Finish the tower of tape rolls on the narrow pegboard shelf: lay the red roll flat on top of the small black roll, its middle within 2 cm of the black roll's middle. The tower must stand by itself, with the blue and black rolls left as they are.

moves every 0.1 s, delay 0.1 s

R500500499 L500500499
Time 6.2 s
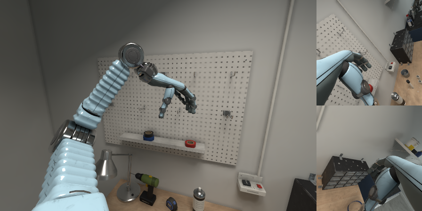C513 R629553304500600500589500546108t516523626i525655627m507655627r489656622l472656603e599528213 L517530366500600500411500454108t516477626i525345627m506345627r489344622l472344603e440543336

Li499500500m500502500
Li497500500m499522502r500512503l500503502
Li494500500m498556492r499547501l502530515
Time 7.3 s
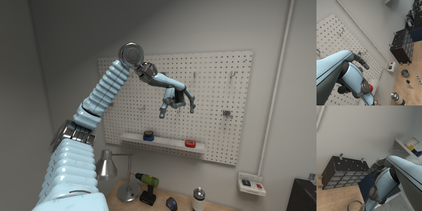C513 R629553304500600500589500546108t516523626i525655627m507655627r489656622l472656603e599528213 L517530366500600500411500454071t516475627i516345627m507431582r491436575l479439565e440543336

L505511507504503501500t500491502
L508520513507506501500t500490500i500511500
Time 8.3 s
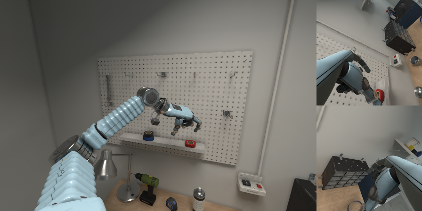C513 R629553304500600500589500546108t516523626i525655627m507655627r489656622l472656603e599528213 L531561390500592540401506487051t516464629i516363628m507431580r491437571l480439562e439556336

L516535533515512502500i500496499m500500501r500500501l500500501
L516534534516512502500t500498499
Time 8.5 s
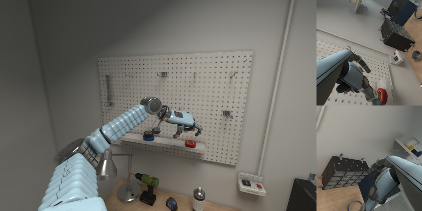C513 R629553304500600500589500546108t516523626i525655627m507655627r489656622l472656603e599528213 L535569398503587549400505496051t516465627i516363628m507431580r491437571l480439562e441559337

L516533536516512501500
L515530534515510501500m500500501
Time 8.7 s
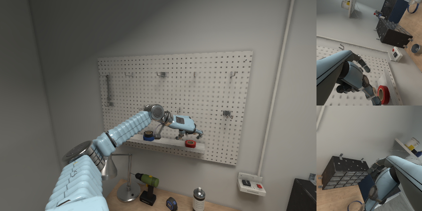C513 R629553304500600500589500546108t516523626i525655627m507655627r489656622l472656603e599528213 L538576406506581559400503506051t516463627i516360627m507431581r491437572l479439562e444561338

L512525531512508501500
L510518525508506501500
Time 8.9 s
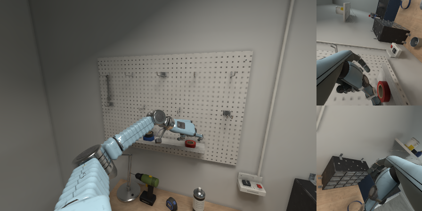C513 R629553304500600500589500546108t516523626i525655627m507655627r489656622l472656603e599528213 L542582414510574566401502513051t516463627i516359627m507431581r491437572l479439562e450566340

L507512517504503501500
L504506510502501500500
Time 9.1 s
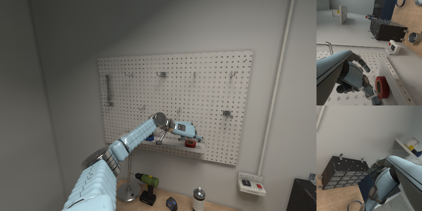C513 R629553304500600500589500546108t516523626i525655627m507655627r489656622l472656603e599528213 L544585419512571569402500518051t516463627i516359627m507431581r491437572l479439562e455568341

hold
L500499500
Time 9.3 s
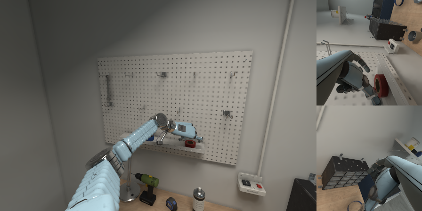C513 R629553304500600500589500546108t516523626i525655627m507655627r489656622l472656603e599528213 L544587421513571569402500518051t516463627i516359627m507431581r491437572l479439562e458569342

hold
hold
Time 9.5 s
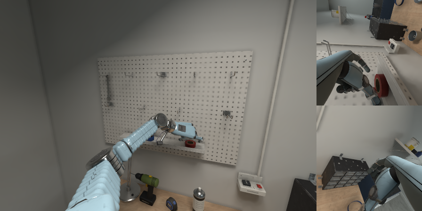C513 R629553304500600500589500546108t516523626i525655627m507655627r489656622l472656603e599528213 L544586421513571570402500518051t516463627i516359627m507431581r491437572l479439562e458570342

hold
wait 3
L503501507t500498500i500504501
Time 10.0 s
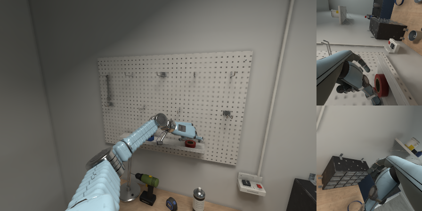C513 R629553304500600500589500546108t516523626i525655627m507655627r489656622l472656603e599528213 L544586421513571570402500518051t516463627i516359627m507431581r491437572l479439562e458570342

L505505513t500492501i500512502m500500497r499500497l501500498
L505511512t500497501i500505501m500500499r500500499l501500500
